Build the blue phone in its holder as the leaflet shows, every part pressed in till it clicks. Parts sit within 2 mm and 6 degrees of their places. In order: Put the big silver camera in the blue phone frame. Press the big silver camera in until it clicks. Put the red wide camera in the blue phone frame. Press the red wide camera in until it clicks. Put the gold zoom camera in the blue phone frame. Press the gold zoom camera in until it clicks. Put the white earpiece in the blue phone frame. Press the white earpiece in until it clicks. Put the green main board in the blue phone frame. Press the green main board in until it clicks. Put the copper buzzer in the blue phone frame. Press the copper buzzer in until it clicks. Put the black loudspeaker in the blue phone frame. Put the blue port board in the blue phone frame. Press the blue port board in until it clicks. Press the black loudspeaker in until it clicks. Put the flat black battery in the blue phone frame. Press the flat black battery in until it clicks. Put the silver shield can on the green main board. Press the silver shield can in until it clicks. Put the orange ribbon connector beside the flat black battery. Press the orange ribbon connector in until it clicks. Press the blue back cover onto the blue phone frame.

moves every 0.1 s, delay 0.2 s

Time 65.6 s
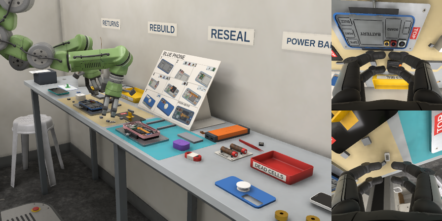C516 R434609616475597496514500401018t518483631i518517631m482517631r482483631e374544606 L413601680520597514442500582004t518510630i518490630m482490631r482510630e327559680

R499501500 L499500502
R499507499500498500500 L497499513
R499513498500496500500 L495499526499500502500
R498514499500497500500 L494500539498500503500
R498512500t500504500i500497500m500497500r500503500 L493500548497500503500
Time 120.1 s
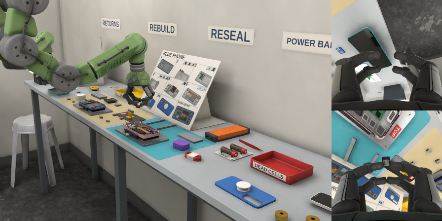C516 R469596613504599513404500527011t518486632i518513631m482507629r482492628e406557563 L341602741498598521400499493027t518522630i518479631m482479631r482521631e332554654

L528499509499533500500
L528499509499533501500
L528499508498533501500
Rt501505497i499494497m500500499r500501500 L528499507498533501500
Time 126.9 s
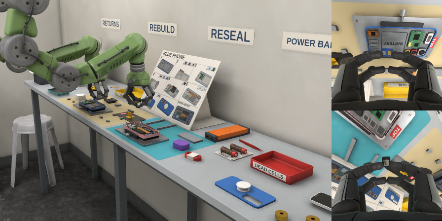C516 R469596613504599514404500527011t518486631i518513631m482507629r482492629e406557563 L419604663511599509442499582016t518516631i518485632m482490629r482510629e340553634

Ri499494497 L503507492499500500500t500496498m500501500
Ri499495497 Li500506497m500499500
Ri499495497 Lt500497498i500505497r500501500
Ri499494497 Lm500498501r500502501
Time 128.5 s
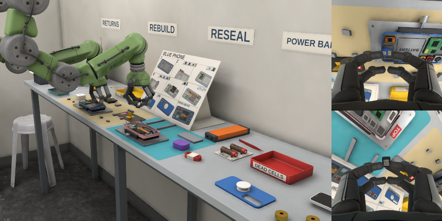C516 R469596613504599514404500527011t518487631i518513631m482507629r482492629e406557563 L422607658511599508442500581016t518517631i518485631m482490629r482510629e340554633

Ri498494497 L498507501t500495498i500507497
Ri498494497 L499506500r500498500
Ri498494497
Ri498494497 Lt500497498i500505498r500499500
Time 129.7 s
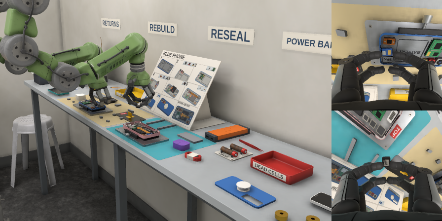C516 R469596613504599514404500526011t518487631i518513631m482507629r482492629e406557563 L421610658511599509441500581023t518520631i518481631m482487629r482514629e340555633

Ri498495497 Lm500497501r500503501
Ri498494497 Lt500499500m500498501
Ri498494497 L499496499499501496500
Ri498494497 L499493500499501492500
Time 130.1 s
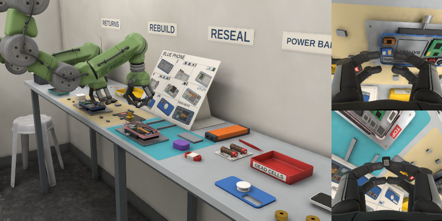C516 R469596613504599514404500527011t518487631i518514631m482507629r482492629e406557563 L421610658511599509441500581025t518520631i518480630m482481630r482519630e340555633

Ri498494497 L499494500499501490500
Ri498494497 L500496501499501491500t500497500i500502500m500503500r500498500
Ri498494497 L500497501499501494500t500494500i500505500m500505500r500495500
Ri498494497 L500498500
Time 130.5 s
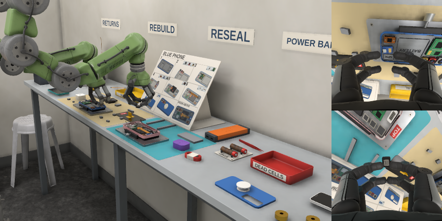C516 R469596613504599514404500526011t518487631i518514631m482507629r482492629e406557563 L422608659524597506443508582023t518519631i518480630m482481630r482519630e334556632

Ri498494497 L500500499i500505500m500505500r500495500
Ri498494497 L500501499t500497500i500505500m500504500r500496500
Ri498494497
Ri498494497 L499501500t500500499i500503499m500503499r500497499
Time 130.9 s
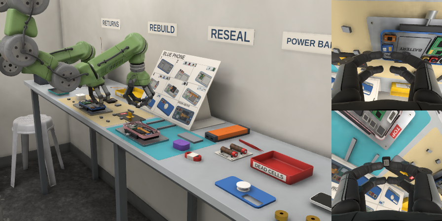C516 R469596613504599514404500527011t518487631i518514631m482507629r482492629e406557563 L422607659526596506444510582012t518514631i518486630m482487630r482513630e333556632

Ri498494497 L499501500t500499500i500501500m500501500r500499500
Ri498494497 L499502500t500499499i500502499m500502499r500498499
Ri498494497 L499504499t500497499i500505498m500505498r500495498
Ri498494497 L499507499t500500501i500500501m500499501r500501501
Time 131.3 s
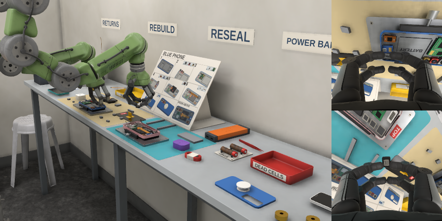C516 R469596613504599514404500527011t518487631i518514631m482507629r482492629e406557563 L422608659526596506444510582007t518512630i518489630m482490630r482510630e333556632

Ri498494497 L499509500t500500501m500498501r500502501
Ri498494497 L499511500t500501501i500497502
Ri498494497 L499514499
Ri498494497 L499516499t500502503i500497504
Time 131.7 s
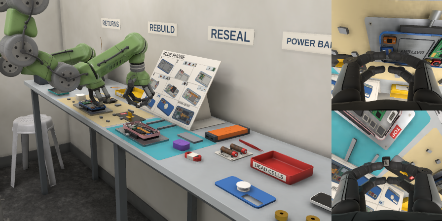C516 R469596612504599514404500526011t518487631i518514631m482507629r482492629e406557563 L422610659526596506444510582004t518510628i518491628m482489630r482511630e333557632

Ri498494497 Li500496505
Ri498495497 Lt500503504i500495505m500501500r500499500
Ri498495497 L498510499i500496505m500500499r500501500
Ri498494497 L498504499t500503504i500496504m500499500
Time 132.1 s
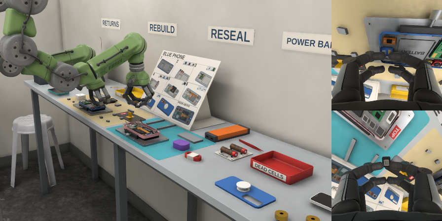C516 R469596612504599514404500526011t518487631i518514631m482507629r482492629e406557563 L422610659526596506444510582004t518510627i518490626m482489630r482511630e334557632

Rt500504497i498494497m500500499 L498498499m500498500r500502500
Ri498494497 L499492499i500496504m500498501
Ri498494497 L499485499t500504502i500496503
Rt500505497i498493497m500499500r500502500 L499480499t500502500i500499501e501498500
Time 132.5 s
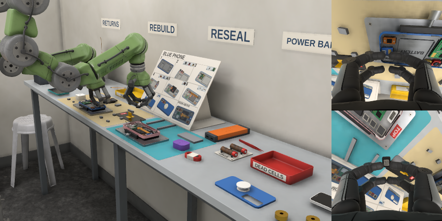C516 R469596613504599513404500527011t518487631i518514631m482507628r482492629e406557563 L422609659525597505444510582009t518512630i518488630m482488630r482513630e334557632

Rt500506496i498492496m500498499r500503499 L498482499t500501500e502498501
Ri498491495 L499487500t500499500e502497501
Ri498491496 L500493500e502498501
Rt501505497i498492496r500501499
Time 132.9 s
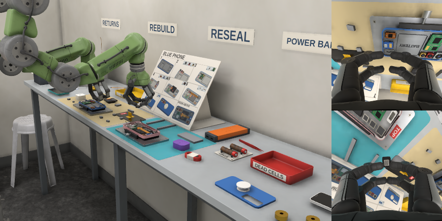C516 R469596613504599514404500527011t518487631i518514631m482507628r482493628e406557563 L422602659526596506444510582012t518514631i518486631m482487631r482513630e334555632

Ri498492496
Ri498492497m500499500
Rt500504498i498493496r500499500
Ri498493496m500499500
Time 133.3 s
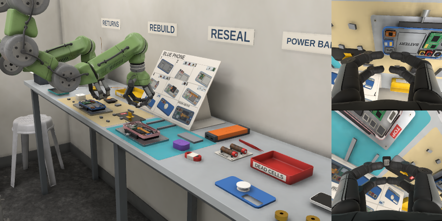C516 R469596613504599514404500527011t519487631i518514632m482507628r482493628e406557563 L422601659526596506444510582011t518513631i518486631m482487631r482513630e334555632

Ri498493496m500501500 L499501500t500498500i500502500m500501500r500498500
Ri498493496 L499506500t500498499i500503498m500503498r500497499
Ri498493496r500501500 L499511500t500499500i500502500m500501500r500499500
Ri498492496m500499500 L499513499t500499499i500503499m500503499r500498499
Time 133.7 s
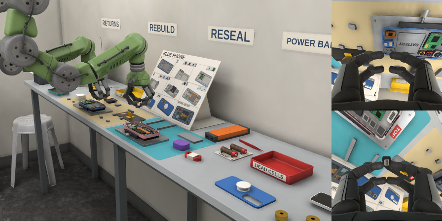C516 R469596613504599514404500527011t519487631i518514632m482507628r482492628e406557563 L422603659526596506444510582008t518512630i518488630m482488630r482512630e334556632

Rt500505497i498492495m500498499r500502499 L499512499t500500501i500500501m500500501r500500501
Ri498492495 L499509500
Ri498492495 L499506500
Ri498492496m500499500r500501500 L499506499
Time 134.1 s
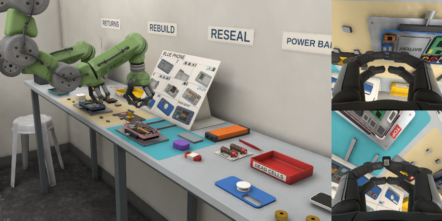C516 R469596613504599514404500527011t519487631i518514632m482507628r482493628e406557563 L422608659525597506444510582007t518512631i518489631m482489631r482511631e333557632

Ri498492496 L499507499
Ri498492496 L499509500
Rt499504498i498493496 L499512500
Ri499493497m500500499r500500499 L499514500t500500501
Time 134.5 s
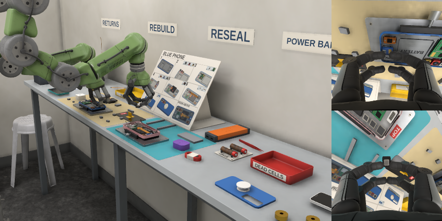C516 R469596612504599514404500526011t519487631i518514632m482507629r482493628e406557563 L422610659526596506444510582006t518511630i518489629m482489631r482511631e333558632

Ri499493497 L498516501i500499503
Rt500504498i499494497m500501500r500499500 L498516500t500502502i500498503m500500499r500499499
Ri499493496r500500501 L497516499t500500502i500502502m500504498r500496498
Rt500505497i499492496m500499500r500501500 Lt500498501i500505500m500507496r500493496
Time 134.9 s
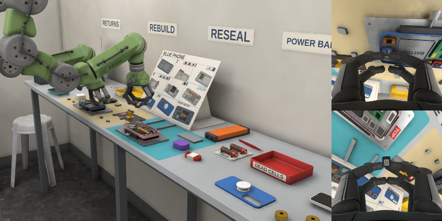C516 R469595612504599514404500526011t518487631i518514632m482507628r482492628e406557563 L422610659526596506444510582007t518511627i518488627m482489631r482511631e334558632

Ri499492495r500502499 L498515498t500497501i500506500m500507496r500493496
Ri499492495 L499515498
Ri499492496r500501500 L499513498
Ri499493496 L499509499t500499503i500502503m500501500r500499500
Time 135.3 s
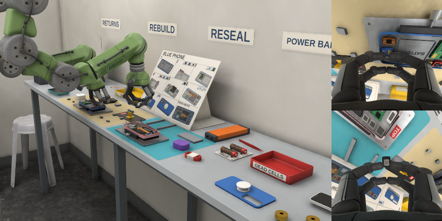C516 R469596612504599514404500526011t518487631i518513631m482507628r482493628e406557563 L422611659525597506444510582004t518510626i518491625m482494628r482506628e334558632

Rt500504497i499493496 L498503499t500502504i500498505m500496502r500504502
Ri498493497 L498497499t500504504i500495505m500493502r500507502
Rt500504498i498493497r500499500 L498492499t500504504i500494505m500494502r500506502
Ri498493497 L498485499t500504503i500494504
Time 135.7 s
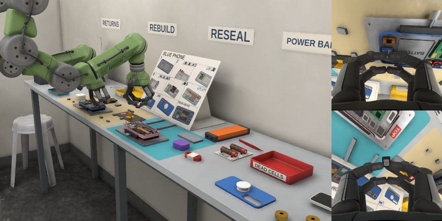C516 R469596613504599514404500527011t518486631i518513632m482507628r482493629e406557563 L422610659525597505444510582004t518511628i518491628m482490629r482510629e334558632

Ri498493496 L499480499t500501501i500498502
Ri498494496r500501500 L499482499i500499500
Ri498494496 L499487499i500501499
Ri498494496 L499494500
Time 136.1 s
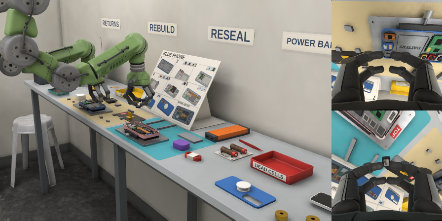C516 R469596612504599514404500527011t518486631i518513631m482507628r482492629e406557563 L422603659526596506444510582012t518514631i518486631m482487630r482513631e334556632

Ri498494497 L500498500
Ri498494497
Ri498494497
Ri498494497
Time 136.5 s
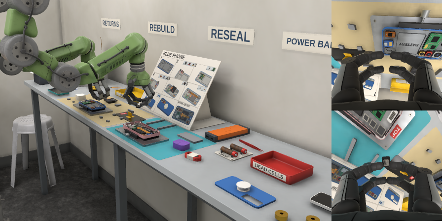C516 R469596613504599514404500526011t518486631i518513631m482507628r482492629e406557563 L422602659526596506444510582011t518514631i518487630m482487630r482513631e334555632

Ri498494497m500501500
R497499501500499500500i498494497 L498499502
R490500509500494500500i498494497 L495499513499500501500
R480500520500489500500i498494497m500499500 L491500526499500503500
R469499530500483500500t501505497i498493497r500501499 L486500539499499504500
R462499537500479500500i498493497 L483499548499499505500
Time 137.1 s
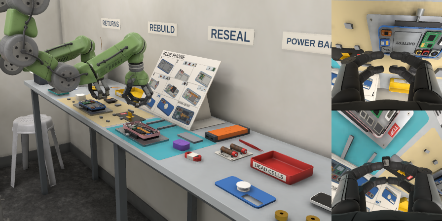C516 R465596617503599514402500518011t518486631i518513631m482508628r482492629e405557564 L420602664524597505444510582011t518514631i518487630m482487630r482513631e335555633

R460499540500477500500t500505497i498493496 L481499552499500506500
R459499540501476500500i498493497 L481499553499500506500
R459499540501476500500i498494497 L478499552500499506500
R459500539500477500500i498494497r500499500 L474499550500499506500
